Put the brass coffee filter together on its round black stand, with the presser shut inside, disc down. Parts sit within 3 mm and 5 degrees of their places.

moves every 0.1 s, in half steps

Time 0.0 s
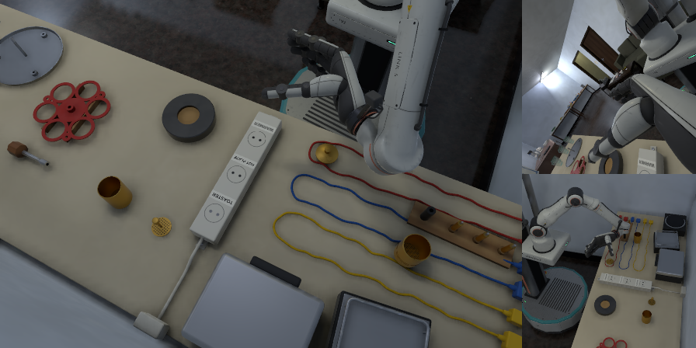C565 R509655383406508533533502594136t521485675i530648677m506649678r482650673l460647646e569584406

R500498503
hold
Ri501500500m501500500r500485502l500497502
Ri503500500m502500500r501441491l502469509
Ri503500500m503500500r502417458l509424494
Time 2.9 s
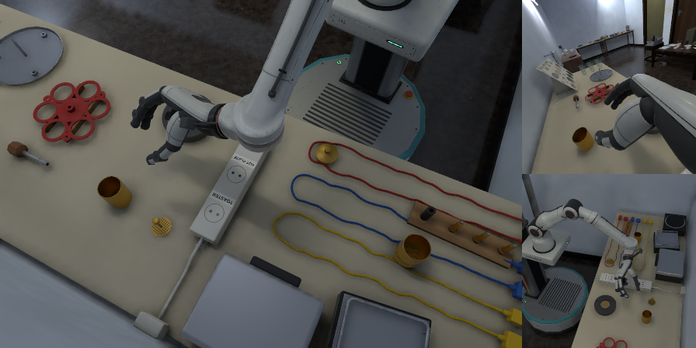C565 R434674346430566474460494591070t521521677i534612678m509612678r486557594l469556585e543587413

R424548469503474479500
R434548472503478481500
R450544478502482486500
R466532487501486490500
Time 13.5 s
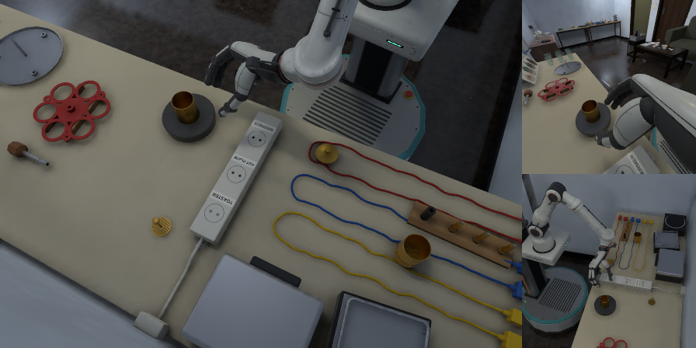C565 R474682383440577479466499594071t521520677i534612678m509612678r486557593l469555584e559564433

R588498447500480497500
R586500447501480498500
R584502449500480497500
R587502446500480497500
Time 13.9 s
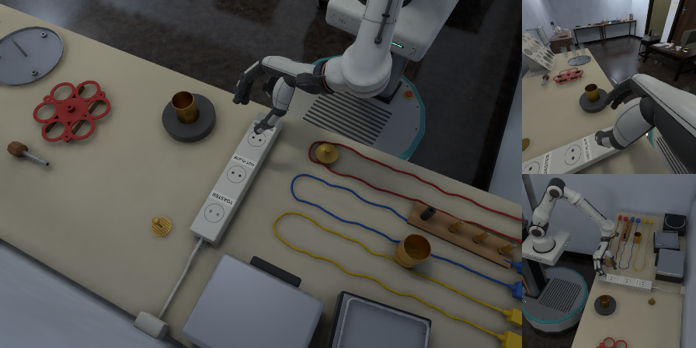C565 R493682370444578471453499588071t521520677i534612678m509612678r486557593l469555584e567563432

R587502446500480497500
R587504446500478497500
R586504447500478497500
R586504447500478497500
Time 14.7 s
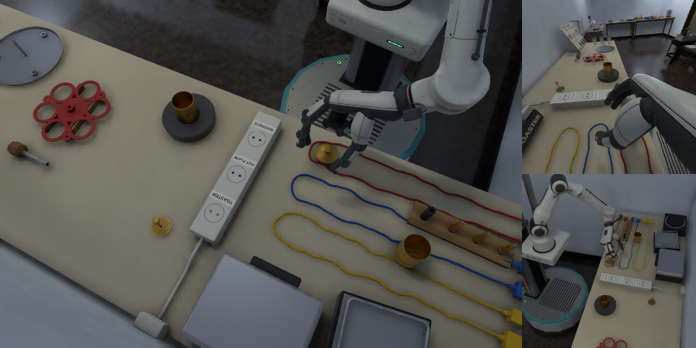C565 R532684345456579457428499570071t521520677i534612678m509612678r486557593l469555584e582565427

R586504447500478497500
R584504446501478496500
R583504447500480497500
R585504444500478497500
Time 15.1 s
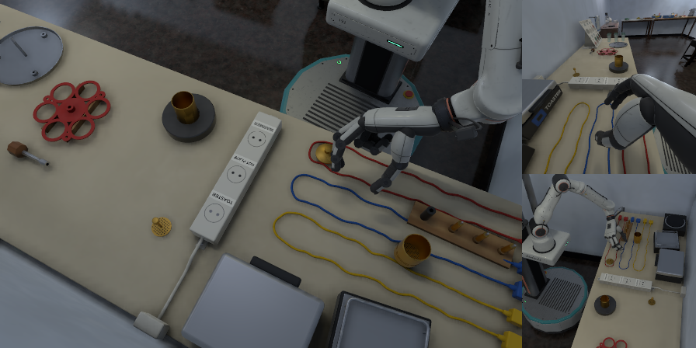C565 R552685332464580451419499558071t521520677i534612678m509612678r486557593l469555584e589568423

R585504444500478497500
R584504446500478497500
R583506447500478497500
R577504451500480497500
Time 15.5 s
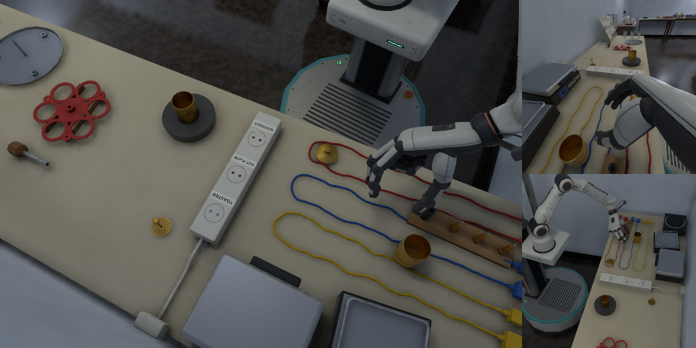C565 R571687320473581447411499545071t521520677i534612678m509612678r486557593l469555584e596573419

R566502457500482497500
R553502466498486499500
R534500476498490499500
R519500487
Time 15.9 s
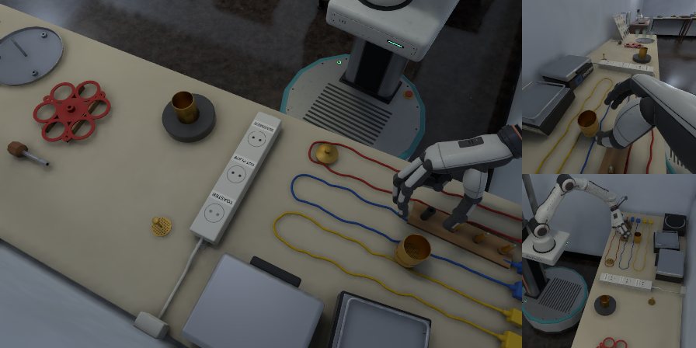C565 R584688312479581445407500536071t521520677i534612678m509612678r486557593l469555584e600577416

R507498495498496499500
hold
hold
hold
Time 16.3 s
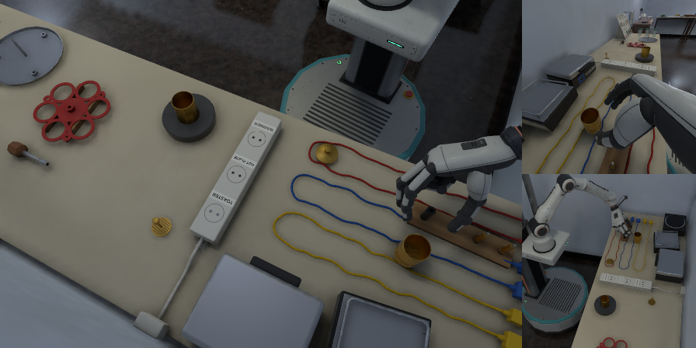C565 R585688311480581444406500534071t521520677i534612678m509612678r486557593l469555584e600577416

hold
hold
hold
R497498503
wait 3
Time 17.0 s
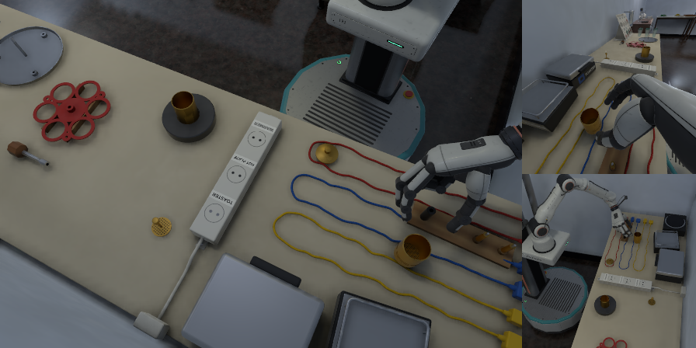C565 R584688311480581444406500534071t521520677i534612678m509612678r486557593l469555584e600577416

R493504496
R488512487
R484520478
R484524473500500500500
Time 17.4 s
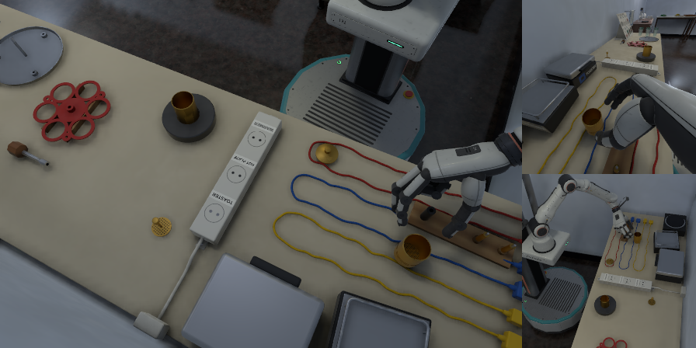C565 R582691308480581445406500534071t521520677i534612678m509612678r486557593l469555584e600579414

R487522475
R490520478
R488522477
R487526475
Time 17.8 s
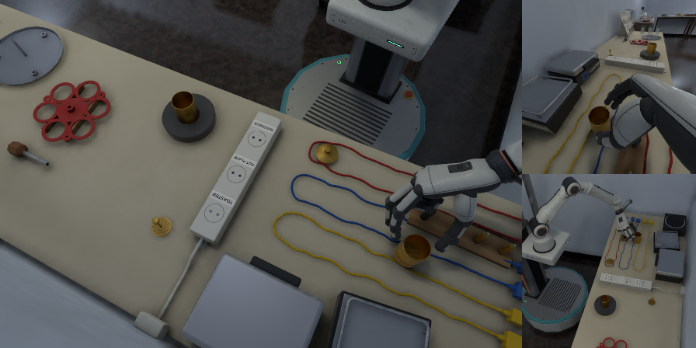C565 R580696302480581445406500534071t521520677i534612678m509612678r486557593l469555584e600585408

R491520479
R496510489t500503500i500497500m500497500
R498504499t500505500i500495500m500495500
R499500502t500505500i500495500m500495500
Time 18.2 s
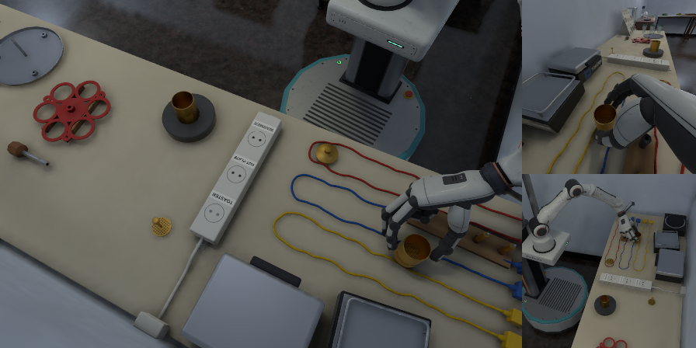C565 R578700298480581445406500534065t521523677i534610678m509609678r486557593l469555584e599588405

R499498502t500505500i500494500m500495500
Rt500505500i500494500m500495500
Rt500505500i500494500m500495500
Rt500505500i500494500m500495500
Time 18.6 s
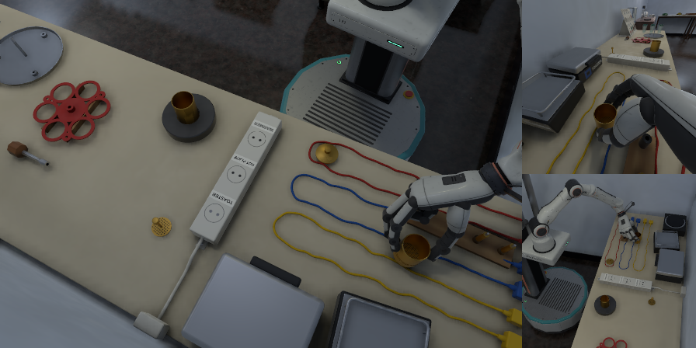C565 R578700298480581445406500534054t521528677i534603678m509603678r486557593l469555584e599588405

Rt500501500i500498500m500499500
Rt500508498i499496499m500498499r500501499l501500499
Rt501514497i499494498m500495498r500500496l501501496
Rt501518496i499491498m500493498r500500496
R497496503r500500496l501501496
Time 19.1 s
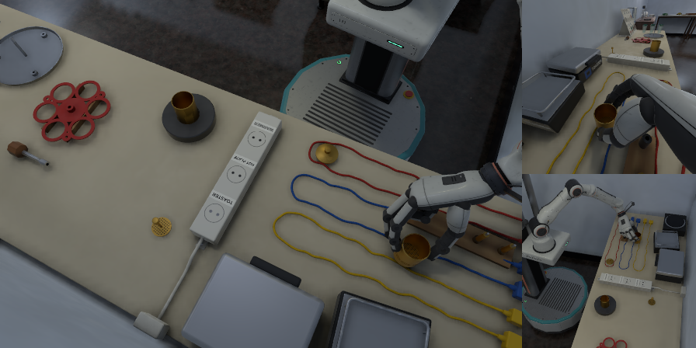C565 R578700298480581445406500534051t521529676i534602678m509602678r486557590l470556581e599588405

R493486508500502500500t501517497i499490498m500492498r500500496l501501497
R484474512500506500500r500501496l501501497
R464466527500510500500r500501496l500501497
R444466544500514500500r500501496l500501497
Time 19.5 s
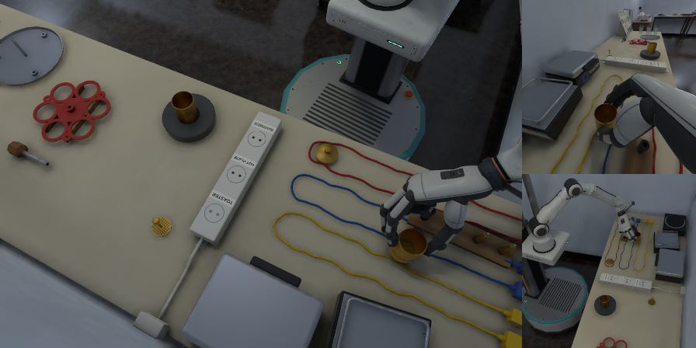C565 R574696301478581446407500538051t521530676i534602678m509602678r486557585l470558577e597585407

R427464553500516500500
R422466557500518500500t502517497r499501496l500501497
R416468560500520500500
R416472560500520500500
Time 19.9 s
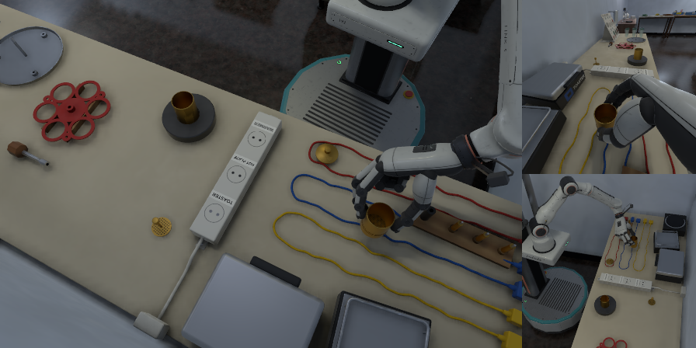C565 R557689313472581449413501550051t521530676i534602678m509602678r486558581l469559573e590576414

R415474561502520501500r500502499l500501499
R415476561502520501500
R415476561502520501500
R415476561502520501500r499502499
